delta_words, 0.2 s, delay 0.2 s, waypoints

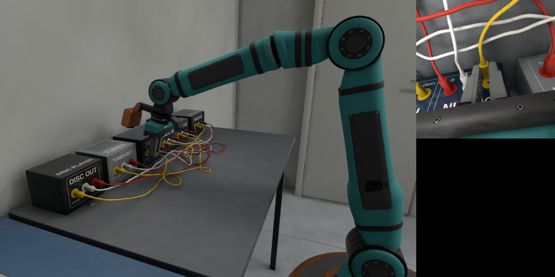R -188 340 936, -22 97 9, -37 0 -93, 12. Camera 1198, 0 29 96, 100 -1 0

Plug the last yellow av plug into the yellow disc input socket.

R left 10 away 5 close 12
